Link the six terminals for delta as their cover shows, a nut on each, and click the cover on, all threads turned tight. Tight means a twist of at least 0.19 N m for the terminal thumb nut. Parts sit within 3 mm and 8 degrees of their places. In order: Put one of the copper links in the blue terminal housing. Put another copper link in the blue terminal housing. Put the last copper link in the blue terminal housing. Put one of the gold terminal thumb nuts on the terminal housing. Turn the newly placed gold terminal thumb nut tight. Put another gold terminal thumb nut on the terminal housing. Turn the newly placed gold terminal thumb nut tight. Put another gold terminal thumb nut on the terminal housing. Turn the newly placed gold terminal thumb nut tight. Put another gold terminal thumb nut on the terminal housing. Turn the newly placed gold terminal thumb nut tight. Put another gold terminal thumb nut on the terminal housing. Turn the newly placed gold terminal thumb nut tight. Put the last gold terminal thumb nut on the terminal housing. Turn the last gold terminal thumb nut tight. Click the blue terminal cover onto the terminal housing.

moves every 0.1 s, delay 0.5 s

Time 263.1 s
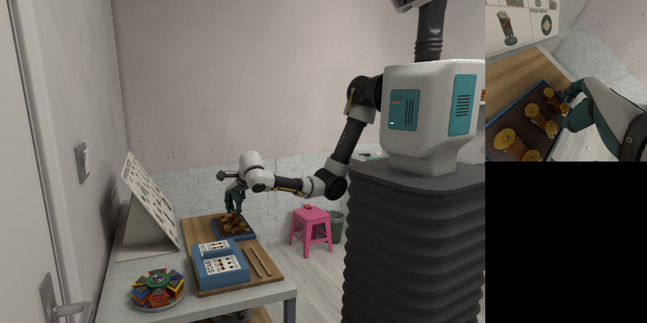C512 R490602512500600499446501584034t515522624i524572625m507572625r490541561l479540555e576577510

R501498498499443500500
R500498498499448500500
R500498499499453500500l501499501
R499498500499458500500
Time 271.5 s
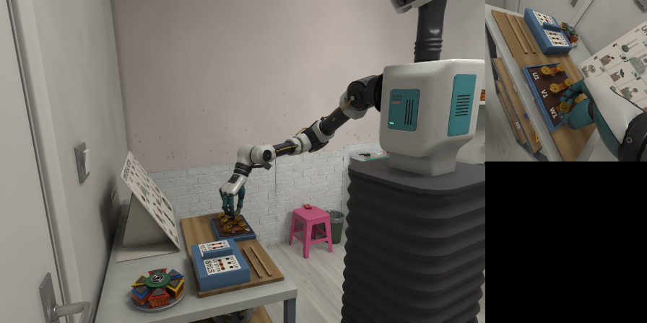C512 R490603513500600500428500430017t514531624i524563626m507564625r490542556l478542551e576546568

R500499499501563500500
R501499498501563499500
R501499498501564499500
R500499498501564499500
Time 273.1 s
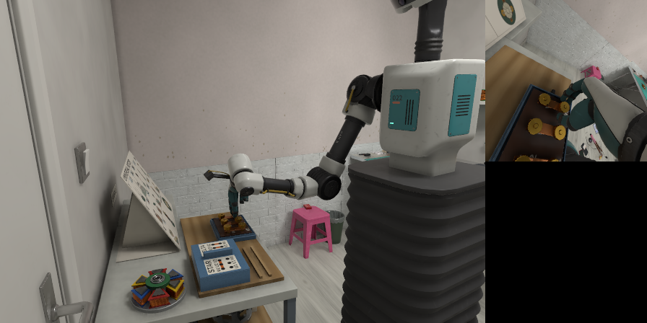C512 R490603512500600500489500599029t516525624i524569626m507569625r490542557l478542552e568575504

R501498499500436500500
R501499499499438500500r500500502
R501498499499442500500r500500502
R501498499499446500500l501499500
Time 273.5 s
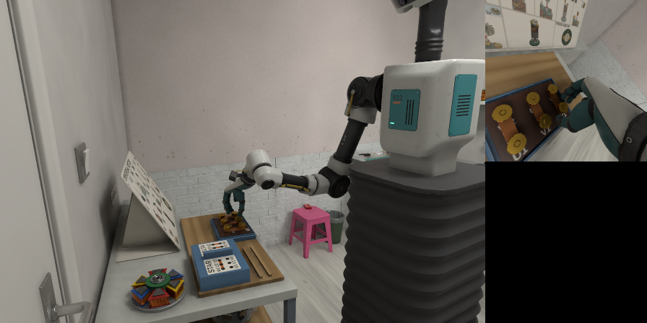C512 R490602513500600500423500563034t516522624i524572626m507571625r490540562l478540558e581578518

R500498498499451500500
R499498499499456500500
R499498500500459500500
R498498500500459500500
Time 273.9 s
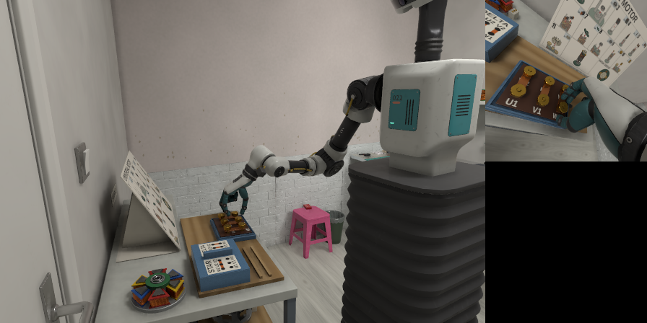C512 R491602513500600501401500486034t516522624i524572626m507571625r490540565l478540559e586567550

R499499500500459500500
R499498500500456500500t500502500i499497499
R500499500500452500500t500506499i499495499m500497499r500500499l500501499
R499499498500447500500t499509500i500493500m500491500r500500501l500501500
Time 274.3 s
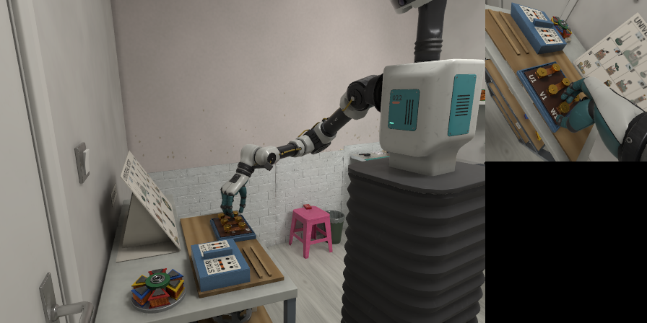C512 R491602513500600500429500429034t516522624i524572626m507571625r490540566l479539559e578547568

R500500497500444499500t500501500i501500500m500499500r500501500
R500499497500445499500t500501501i500497501m500498501r500500501l500500501
R501499498500462499500t500503500i500495500
R501498499501482500500t500504500i500495500m500501500
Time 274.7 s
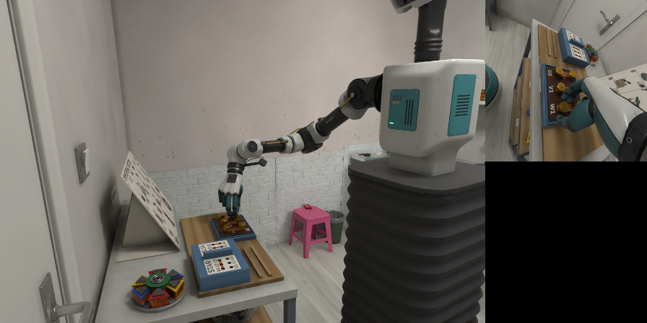C512 R490602513499600501478500403032t516523624i524570625m507571625r490540566l479539559e570546565

Rt500501500i500498500m500499500
R502499501501500500500t500505499i499497499m500498499r500500499l501500499
R502499500t500509497i499495498m500495499r500500497l501500497
Rt501509497i499494498
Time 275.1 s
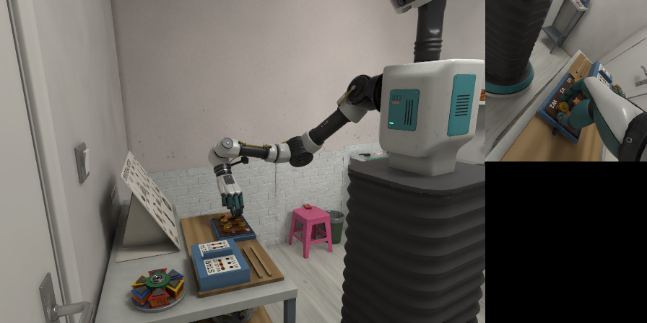C512 R490602513500600499547499411024t515527624i524566626m507566625r490540566l478540559e556554545

Rr500500497
R501498499500504500500t501509498i499494499m500497499r500500497l501500498
R502498500500522500500l501500498
R502498500500542500500t501510498r500500497l500500498
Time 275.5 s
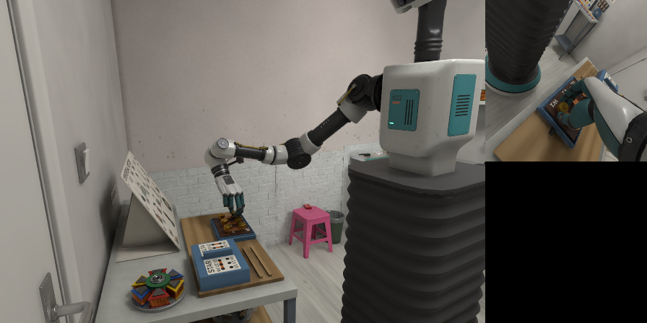C512 R490603513500600499554500416020t515530624i524564626m506565625r490540566l479539559e552555540

R502498501500554500500i499494498r500500497l500500498
R502499500500556500500t503510497m499496499l500500498
R502499499500553501500i499493498r500501497l500501498
R502499499500549501500l500501498
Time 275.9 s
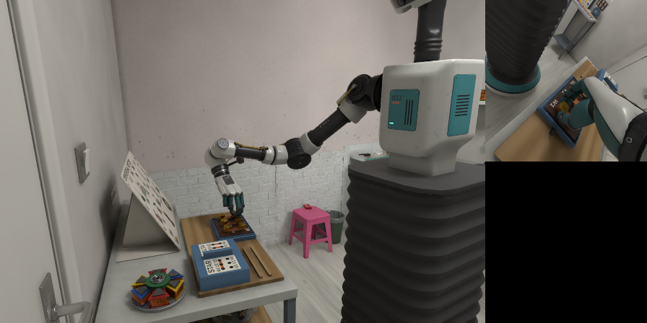C512 R490603513500600499550499414018t515530624i524563626m507563625r490540562l479540556e552555540

R501499498499545501500m500495498
R501498498499543500500
R501498498499542500500r500501499l500501499
R501498498500544500500
